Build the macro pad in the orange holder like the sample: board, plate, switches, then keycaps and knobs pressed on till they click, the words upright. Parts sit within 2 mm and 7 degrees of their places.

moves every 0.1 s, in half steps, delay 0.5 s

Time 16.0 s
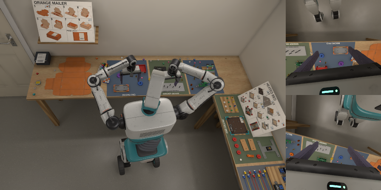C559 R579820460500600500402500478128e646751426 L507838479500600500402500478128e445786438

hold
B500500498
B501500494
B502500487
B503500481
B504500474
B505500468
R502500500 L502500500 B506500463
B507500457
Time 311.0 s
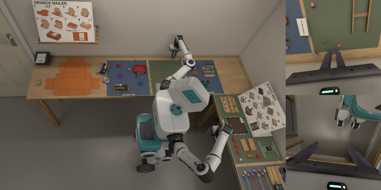C559 R653835354500600500491500600128e610767292 L612882589501600500402501481018e633819517

L406500420498464500500
L404502420496464503500
L404502420496464503500
L404500420498464500500
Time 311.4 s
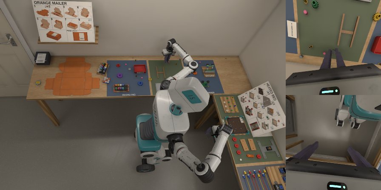C559 R653835354500600500491500600128e610768292 L592882572501600501410501456018e638818513

L404500422500464500500
L406500422498466502500
L406500422498466502500
L406500422498464500500
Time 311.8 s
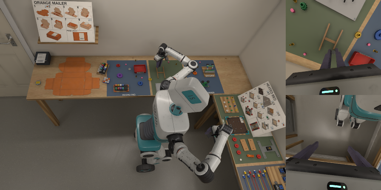C559 R653835354500600500491500600128e610768292 L571882555500600500425501434018e635819516

L406500420498464500500
L406500420498466500500
L406500422498466502500
L406500422498464502500
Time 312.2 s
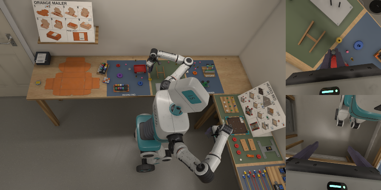C559 R653835354500600500491500600128e610768292 L550882538500600501446501416018e624818525

L406500422500464502500
L406500424500466500500
L411500427498468500500
L420502434498470502500e391508494
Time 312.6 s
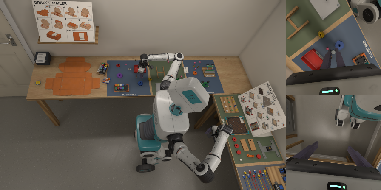C559 R653835354500600500491500600128e610768292 L529882520501600500470500405018e602819536

L442506450500478502500
L462510469500486502500
L481518485500492502500
L495522495
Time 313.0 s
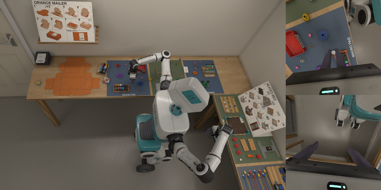C559 R653835354500600500491500600128e610768292 L509882503501600500496500400018e574823539

L500516500
hold
hold
hold
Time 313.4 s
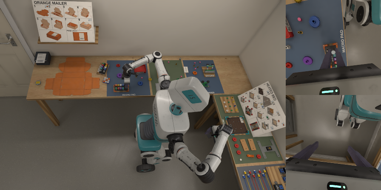C559 R653835354500600500491500600128e610767292 L500884495500600501509501400018e561824537

hold
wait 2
L500506500498500500500
L500512500498498500500
L498516500500490500500
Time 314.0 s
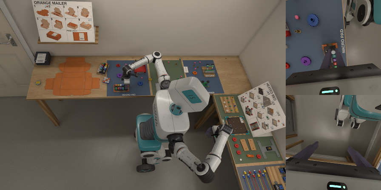C559 R653835354500600500491500600128e610767292 L500886495500600501509501400018e561824538

L498514500500482500500
L500514498500480500500
L500514500500480500500
L500512500500484500500
L500506502500490500500
L500504500500494500500
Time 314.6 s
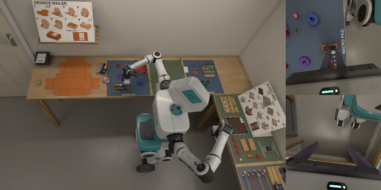C559 R653835354500600500491500600128e610767292 L499889495500600500514500401018e562824538

hold
hold
L500500500500500500510
L500500500500500500507
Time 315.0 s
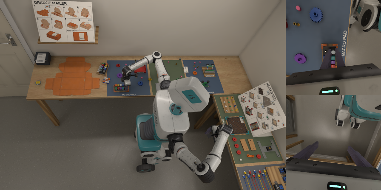C559 R653835354500600500491500600128e610767292 L499891495500600500527500404018e562824538

hold
hold
hold
hold
L500496500
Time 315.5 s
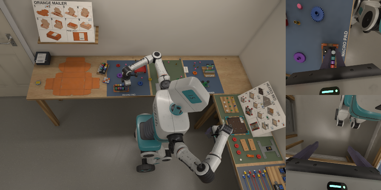C559 R653835354500600500491500600128e610767292 L499892495500600500529500404018e562824538

L500486500
L500478500
L500476500
L498482500
L500492500
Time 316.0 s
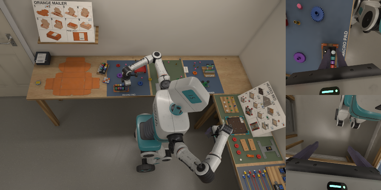C559 R653835354500600500491500600128e610767292 L499892495500600500529500404025e562824538

L500498500
hold
L500500500500500500475
hold
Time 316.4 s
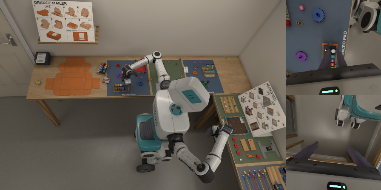C559 R653835354500600500491500600128e610767292 L499887495500600500529500404025e561824538

hold
hold
hold
hold
L500504500
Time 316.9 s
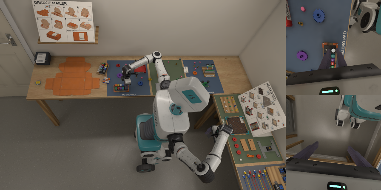C559 R653835354500600500491500600128e610767292 L499886495500600500529500404025e561824538

L500510500
L500516500
L500522500
L500524500
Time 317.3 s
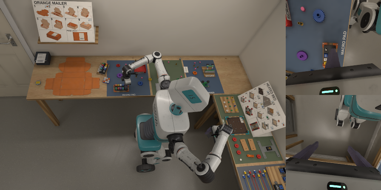C559 R653835354500600500491500600128e610767292 L499886495500600500529500404000e561824538

L500528502
L498530502
hold
hold
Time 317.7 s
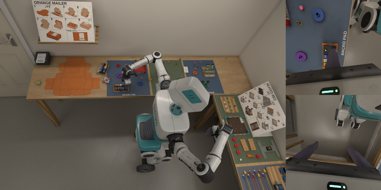C559 R653835354500600500491500600128e610767292 L499889495500600500529500404000e561824538

hold
L500512502
L500496502500500498529
L500482500
L500472500
L507470505500502502500
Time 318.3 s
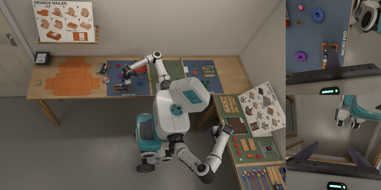C559 R653836354500600500491500600128e610767292 L499889495500600500529500404000e561824538

L517474515500508502500
L540486531500516500500
L562496547498522500500
L581500564498528502500e622486508
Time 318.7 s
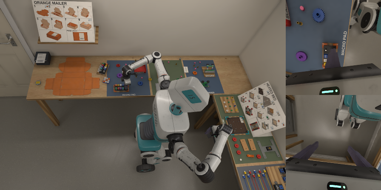C559 R653835354500600500491500600128e610767292 L499886495501600500529500404019e561824537

L593500572500532502500e638490496
L595500574500534502500
L598500575500536502500
L598500575500536502500
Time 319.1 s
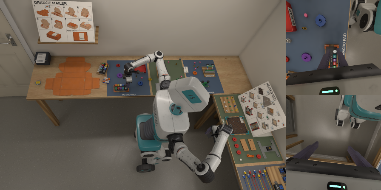C559 R653835354500600500491500600128e610767292 L506882500500600500521500402029e573822539

L598500575500534502500
L598500575500534502500
L596500578502536502500
L596500578502536500500e572506442
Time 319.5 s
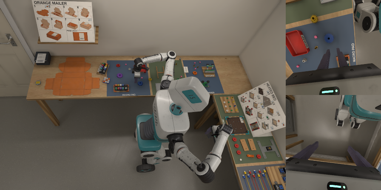C559 R653835354500600500491500600128e610767292 L526882516497600500496500400029e604819535

L598500575502534500500
L598500575502534502500
L598500577502534502500
L596500578502536500500
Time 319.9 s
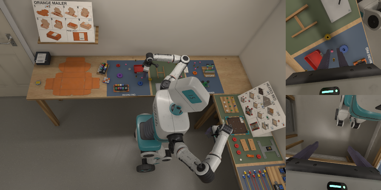C559 R653835354500600500491500600128e610767292 L548882533494600501469499405029e628819522

L596500578502536500500
L598500575504534501500
L598500575504534501500
L598498577504536499500
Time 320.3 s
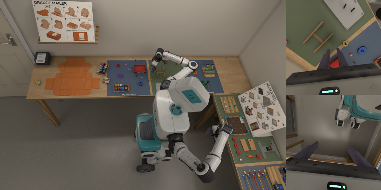C559 R653835354500600500491500600128e610767292 L569882550493600503445499416029e640820510

L596500578504536499500
L596500578504534499500
L596500578504534499500
L596498578504536499500
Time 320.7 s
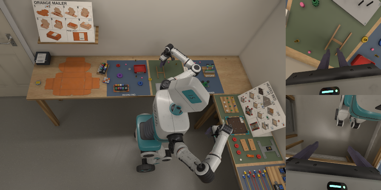C559 R653835354500600500491500600128e610767292 L591882566493600506425499434029e644821505

L594498578504534499500
L589498573504532499500
L580500568506528499500
L561504554506522497500
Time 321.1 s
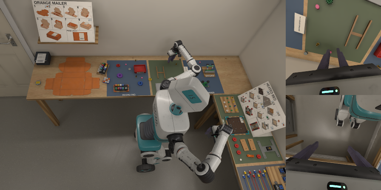C559 R653835354500600500491500600128e610767292 L613882583494599509410499457029e642821508

L539508535504516497500
L518514521
L506520509502502498500
L501516504
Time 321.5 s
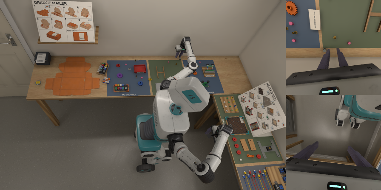C559 R653835354500600500491500600128e610767292 L634882599496599511402498481029e633821518

hold
hold
L498500500
hold
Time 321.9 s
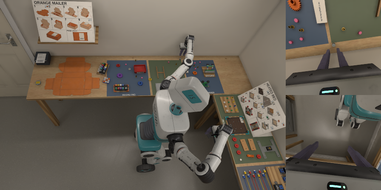C559 R653835354500600500491500600128e610767292 L641884605498599513400499490029e627822523

hold
hold
L497508496
L497518493
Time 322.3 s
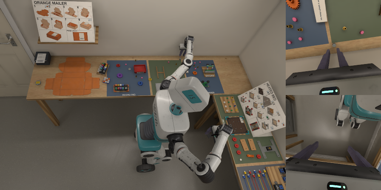C559 R653835354500600500491500600128e610767292 L641886606499599514400500491029e627823523

L496530491e517508485
L494540489e517516483
L494542491e511522492
L497536496
L498524498
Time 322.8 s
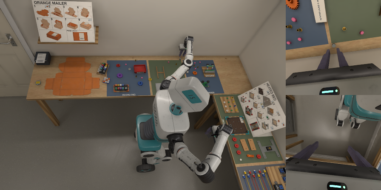C559 R653835354500600500491500600128e610767292 L641888605499599514400500491029e629824522

L500514500
hold
hold
hold
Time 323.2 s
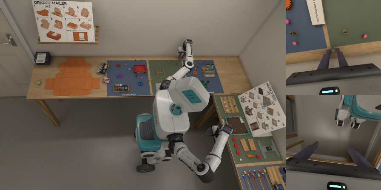C559 R653836354500600500491500600128e610767292 L640896603499599514400500491029e631828519

L500500500
L500496500
hold
L500498500500500500471
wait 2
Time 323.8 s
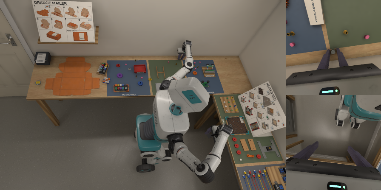C559 R653835354500600500491500600128e610767292 L640898603499599514400500491029e631829519

hold
L500498500
L500488500
L500474500
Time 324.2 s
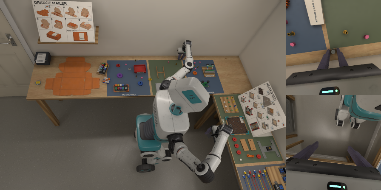C559 R653835354500600500491500600128e610767292 L640897603499599514400500491019e631829519

L500450500
L495432497500498500500
L481440487500494500500
L465458474500488500500
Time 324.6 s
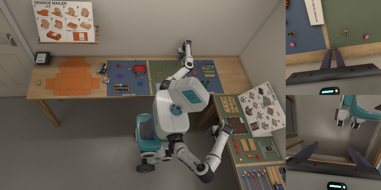C559 R653835354500600500491500600128e610767292 L640896603499599514400500491018e631828519

L439480457500480500500e539488458
L416494443500474502500e541494456
L404500433498470502500
L399502429498468502500
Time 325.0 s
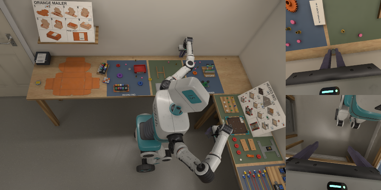C559 R653835354500600500491500600128e610767292 L638884602499599514401500488018e633822518

L395502428498468502500
L395502428498468502500
L395502428496468501500
L395500428496466501500
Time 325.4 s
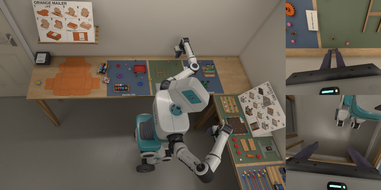C559 R653835354500600500491500600128e610767292 L621881590497599514404501471018e642821508

L395500428498466502500e494498509
L395502428498468502500
L395502428498468500500
L395502428498466500500
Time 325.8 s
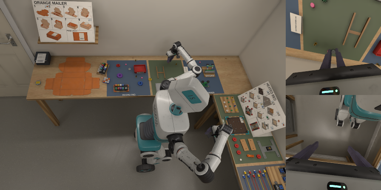C559 R653835354500600500491500600128e610767292 L599882574494599513414501448018e645822504

L397500428498466502500
L399500427498468502500
L399500427498468502500
L397500430500468500500
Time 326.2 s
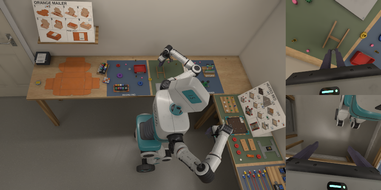C559 R653835354500600500491500600128e610767292 L576882559491599510430501429018e642821507

L397500430500468500500
L397500428498468502500
L399500427498468502500
L399498427498468502500
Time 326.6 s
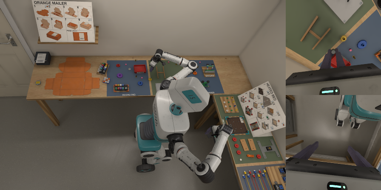C559 R653835354500600500491500600128e610767292 L553882542488599507450500413018e633821518

L397498428500466502500
L399500429500468500500
L404500435498470500500
L414500441498472502500
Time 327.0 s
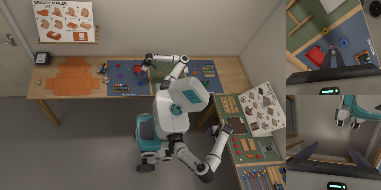C559 R653835354500600500491500600128e610767292 L530882527487599504473500404018e614820531

L436504453500480502500
L458510469500486502500
L479518486
L495522497
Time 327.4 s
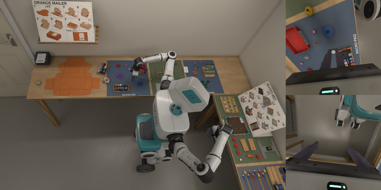C559 R653835354500600500491500600128e610767292 L508882511487599500497500400018e586821539

L500516500
hold
hold
hold
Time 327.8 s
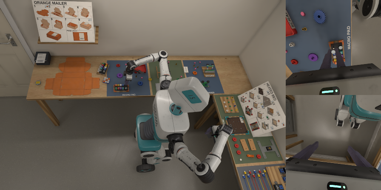C559 R653835354500600500491500600128e610767292 L498884504486599499508500400018e574822539

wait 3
L502506500
L502514502500498500500
L500516502
L500514502
L500514500
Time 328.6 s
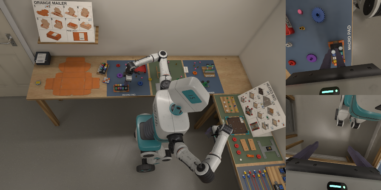C559 R653835354500600500491500600128e610767292 L498886504486599499508500400018e574822539

L500516500
L500514500
L500506500
hold
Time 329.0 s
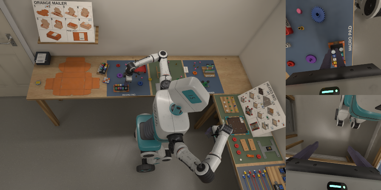C559 R653835354500600500491500600128e610767292 L498889504486599499509500400018e574822539

hold
hold
L500502500500500500510
L500502500500500500507
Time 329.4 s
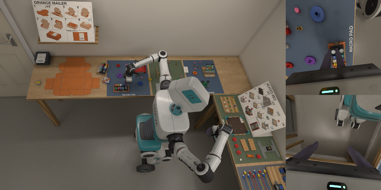C559 R653835354500600500491500600128e610767292 L498891504486599499509500400018e574822539

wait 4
L500496500501500496500
L500486500502500487500
L502480500503500483500
L502478500503500481500
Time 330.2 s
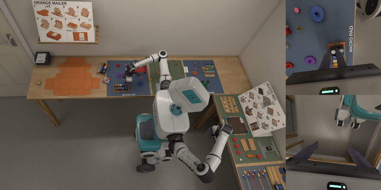C559 R653835354500600500491500600128e610767292 L498891504486599499509500400025e574822539

L502482500501500486500
hold
hold
hold
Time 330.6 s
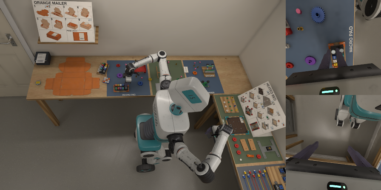C559 R653835354500600500491500600128e610767292 L498889504492600499509500400025e569823539

L500500500500500500476
hold
hold
hold
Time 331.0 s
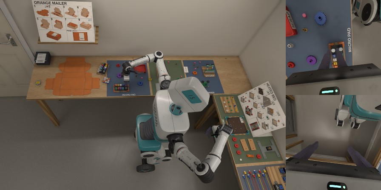C559 R653835354500600500491500600128e610767292 L499887504500600500509500400025e565823538

hold
hold
L500504500
L500510500
L500516500
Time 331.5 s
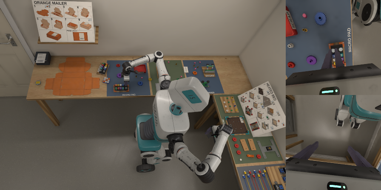C559 R653835354500600500491500600128e610767292 L499887504500600500509500400000e565823538

L500522500
L500524500
L500530500
L500532500
